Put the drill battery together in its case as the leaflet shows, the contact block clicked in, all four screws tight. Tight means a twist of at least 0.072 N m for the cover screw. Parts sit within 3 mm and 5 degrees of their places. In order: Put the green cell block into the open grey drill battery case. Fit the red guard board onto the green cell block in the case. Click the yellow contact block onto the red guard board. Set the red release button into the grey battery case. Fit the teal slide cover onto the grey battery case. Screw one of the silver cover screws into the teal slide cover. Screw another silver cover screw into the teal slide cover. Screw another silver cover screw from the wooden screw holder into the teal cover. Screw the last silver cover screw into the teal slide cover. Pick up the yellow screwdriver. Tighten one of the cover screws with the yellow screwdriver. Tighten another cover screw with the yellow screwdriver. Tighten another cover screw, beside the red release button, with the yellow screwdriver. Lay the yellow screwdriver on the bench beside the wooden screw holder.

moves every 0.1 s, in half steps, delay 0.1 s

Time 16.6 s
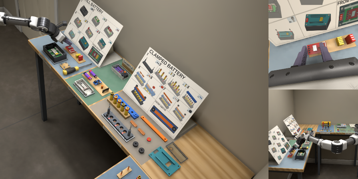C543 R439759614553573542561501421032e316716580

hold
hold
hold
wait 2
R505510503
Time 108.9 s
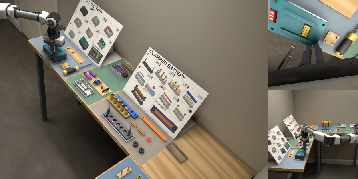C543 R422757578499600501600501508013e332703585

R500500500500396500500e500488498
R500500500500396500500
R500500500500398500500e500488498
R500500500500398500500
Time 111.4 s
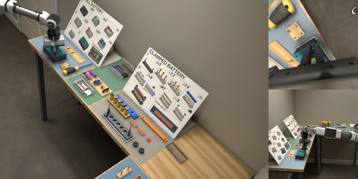C543 R422760578499600501406500466012e332689582

hold
hold
R500500500500508500500
R500500500500546500500
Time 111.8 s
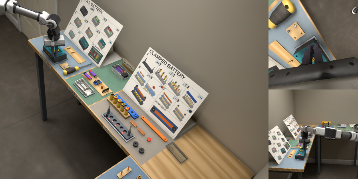C543 R422760578499600501405500468008e332689582

R500500500500588500500e499516504
R500500500500606500500
R500500500500610500500e497516505
R500500500500612500500
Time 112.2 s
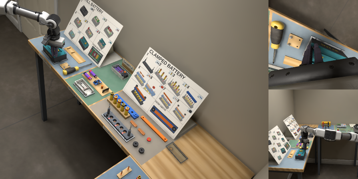C543 R422760578499600501412499548008e331693583

R500500500500612500500e501516504
R500500500500610500500
R500500500502610500500e501516504
R500500500502610500500
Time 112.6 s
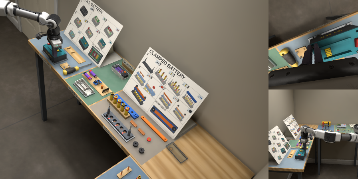C543 R422760578499600501466499594008e331697584

R500500500500610500500e500512502
R500500500500612500500
R500500500502612500500e502510501
R500500500502610500500
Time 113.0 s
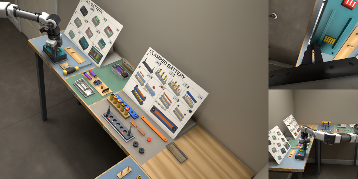C543 R422760578499600501547500588008e331700585

R500500500502610500500e502510501
R500500500500612500500
R502500500500612500500e504510501
R502500500500610500500
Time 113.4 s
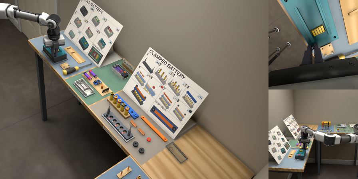C543 R422760578499600501597501525008e332703585

R500500500500610500500e498504500
R500500500500610500500
R500500500500610500500e502510501
R500500500500612500500
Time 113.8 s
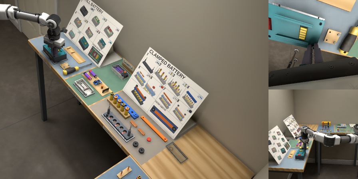C543 R422760578499600501584501446008e332705585

R500500500502612500500e498504500
R500500500502610500500
R500500500500602500500e498504500
R500500500500566500500
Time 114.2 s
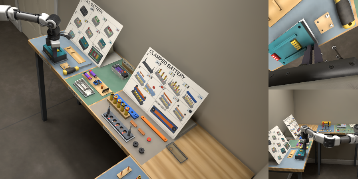C543 R422760578499600501513501401008e332706585

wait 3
R500500500500500500510
R500500500500500500505
hold
hold
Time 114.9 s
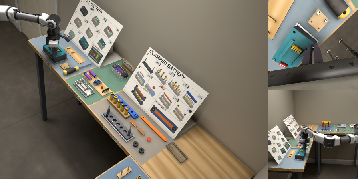C543 R422760578499600501509501400008e332707585

hold
hold
R500494500500492500500
R500484500500476500500
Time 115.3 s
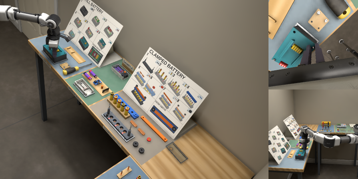C543 R422760578499600501509501400013e332706585

R500482500500450500500
R500492500500420500500e500486498
R500500500498402500500e498486499
R500500500498396500500
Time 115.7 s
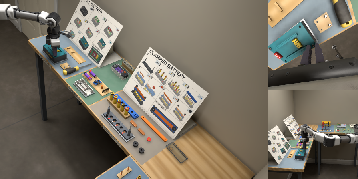C543 R422757578499600501552501415013e332704585

R500500500500396500500
R500500500500396500500e498488499
R500500500500396500500
R500500500500396500500
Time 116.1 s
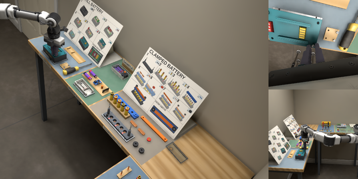C543 R422757578499600501599501486013e332702585

R500500500500396500500e500488498
R500500500500396500500
R500498500500396500500e500486498
R500500500500396500500
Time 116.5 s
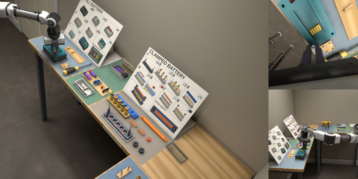C543 R422757578499600501581500559013e332700585

R500500500500396500500e501486498
R500500500500396500500
R500500500500396498500e499482496
R500500500500396498500
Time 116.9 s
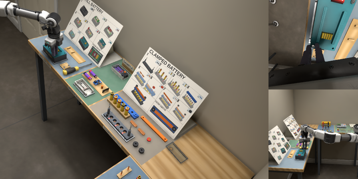C543 R422757578499600501525499597013e331697584

R500500500498396500500e501482496
R500500500498396500500
R500500500500396500500
R500500500500396500500e499484496
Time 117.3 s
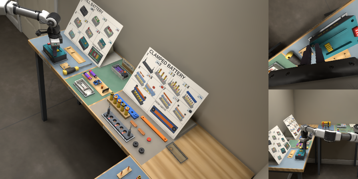C543 R422757578499600501450499587013e332694583

R500500500500396500500
R500500500500396500500e500478494
R500500500500396498500
R500498500500396498500e500474492
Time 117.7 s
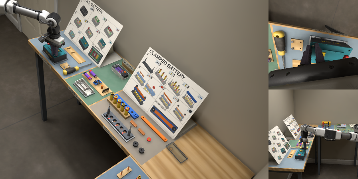C543 R422757578499600501404499526013e332690582

R500506500500410500500
R500514500498436500500
R500516500498464500500
R500510500500486500500
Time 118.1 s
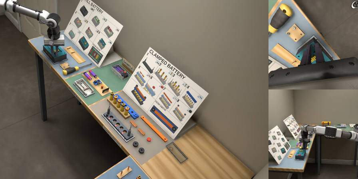C543 R422759578499600501405499469013e332688581

R500502500
R500500500500500500500
R500500502500500500487
R500500500
hold
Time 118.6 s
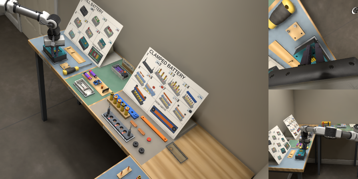C543 R422760578499600501406499466013e332688581

hold
hold
hold
R500500500500524500500
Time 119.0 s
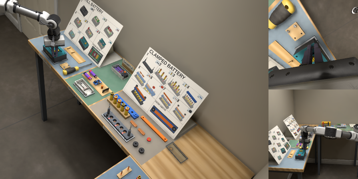C543 R422760578499600501406499466008e332688581

R500500500500568500500e499512504
R500500500500600500500
R500500500500610500500e495516505
R500500500500610500500
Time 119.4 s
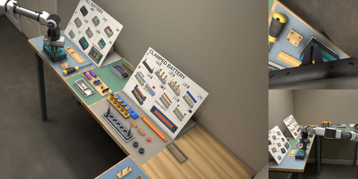C543 R422760578499600501402499519008e332691583

R500500500500610500500e499516504
R500500500500610500500
R500500500500612500500e499518504
R500500500500612500500
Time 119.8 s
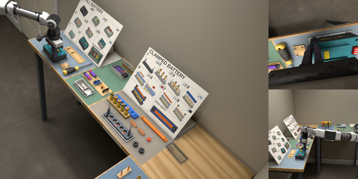C543 R422760578499600501457499590008e332695584

R500500500500610500500e503516503
R500500500500610500500
R500500500502610500500e499510502
R500500500502612500500
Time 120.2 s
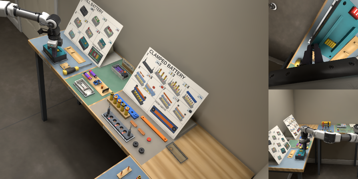C543 R422760578499600501537500593008e331699584

R502500500500612500500e500512502
R502500500500610500500
R500500500500610500500e500512502
R500500500500612500500
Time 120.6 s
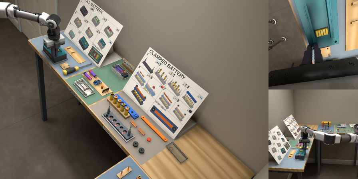C543 R422760578499600501589500545008e332702585

R500500500500612500500e502510501
R500500500500610500500
R500500500500610500500e498504500
R500500500500610500500
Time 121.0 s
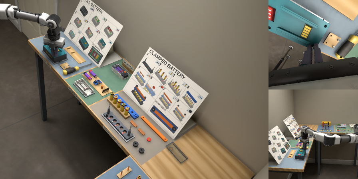C543 R422760578499600501589501455008e332704585

R500500500500612500500e498506500
R500500500500612500500
R500500500500610500500e496508501
R500500500500586500500
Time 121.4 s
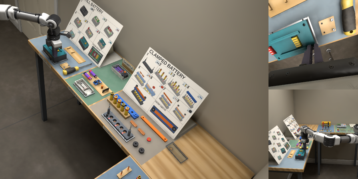C543 R422760578499600501537501407008e332706585

R500500500500542500500
hold
hold
R500500500500500500510
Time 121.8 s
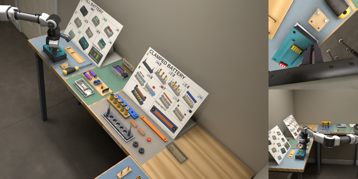C543 R422760578499600501509501400008e332706585

R500500500500500500505
hold
hold
hold
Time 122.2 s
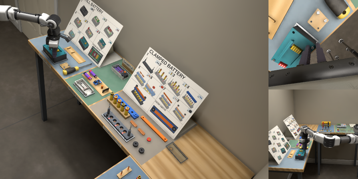C543 R422760577499600501509501400015e332706585

hold
R500498502500498500500
R500490500500484500500
R500482500500464500500
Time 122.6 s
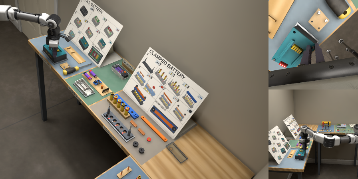C543 R422759578499600501517501401013e332706585

R500486500500436500500e496484499
R500494500500410500500e496484499
R500500500500398500500
R500502500500396500500e496490499
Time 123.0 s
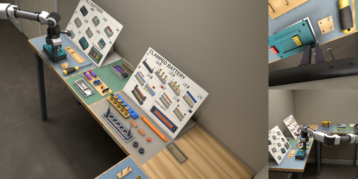C543 R422757578499600501567501426013e332704585

R500500500500396500500
R500498498500396500500e500486498
R500500498500396500500
R500500500500396500500e500488498
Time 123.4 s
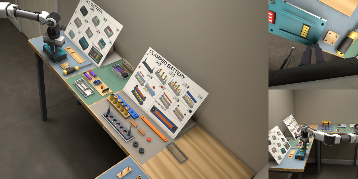C543 R422757578499600501600501495013e332701585

R500500502500396500500
R500500502500396500500e500488498
R500500500500396500500
R500500498500396500500e501486498
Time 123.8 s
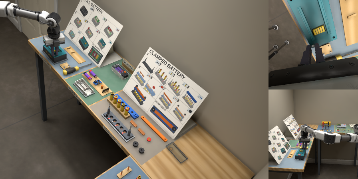C543 R422757578499600501575500567013e332699584

R500500498500396500500
R500500500500396500500e499482496
R500500502500396498500
R500500500500396498500e499482496
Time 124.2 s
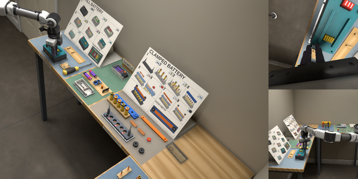C543 R422757578500600501497499600013e331695584

R500500500498396500500
R500500500498396500500e505482495
R500500500500396500500
R500500500500396500500e500478494
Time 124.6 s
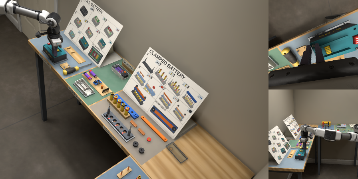C543 R422757578499600501434499575013e332692583

R500500500500396500500
R500500500500396500500e502480493
R500500500500396498500
R500500500500400498500e498502500
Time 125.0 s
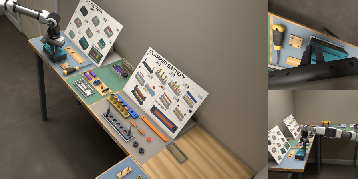C543 R422757578499600501400499508013e332687581

R500510500500422500500
R500518500498450500500
R500514500498474500500
hold
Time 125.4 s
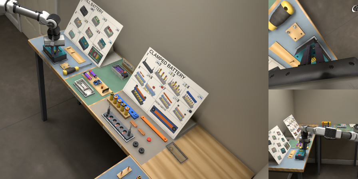C543 R422760578499600500406499466013e332689582

hold
R500500500500502500487
hold
hold
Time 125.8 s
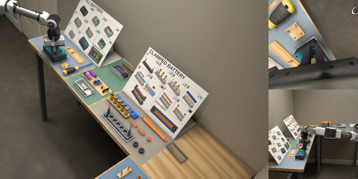C543 R422760578499600500406499466009e332689582

hold
R500500500502508500500
R500500500502546500500
R500500500500586500500
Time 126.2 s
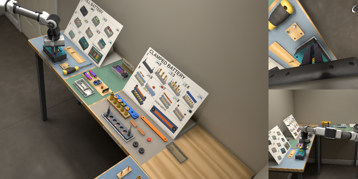C543 R422760578499600501402499480008e332690582

R500500500500606500500e498520507
R500500500500610500500
R502500500500612500500e499516504
R502500500500612500500
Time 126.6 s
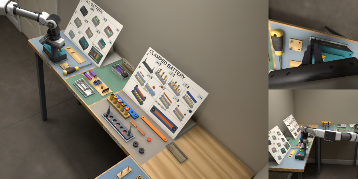C543 R422760578499600501424499565008e332695584

R502500500500610500500e499512502
R502500501500610500500
R502500500500612500500e499514502
R502500500500612500500
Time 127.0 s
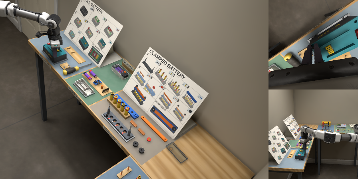C543 R422760578499600501487499599008e332698584

R502500500502610500500e499512502
R502500500500610500500
R502500500500612500500e500510502
R500500500500612500500
